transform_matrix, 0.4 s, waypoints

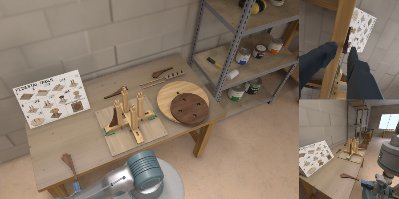R 301 319 755, 100 -1 0, 0 1 100, 26. Base. Camera -342 190 2247, 55 -29 -79, -44 -90 2
matrix: 0.014 0.001 1.000 0.301 1.000 0.006 -0.014 0.319 -0.007 1.000 -0.001 0.755; gripper: 0.026
base: 0.000 0.000 0.000

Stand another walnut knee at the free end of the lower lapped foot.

matrix: 0.035 0.003 0.999 0.359 0.999 0.008 -0.035 0.315 -0.009 1.000 -0.002 0.754
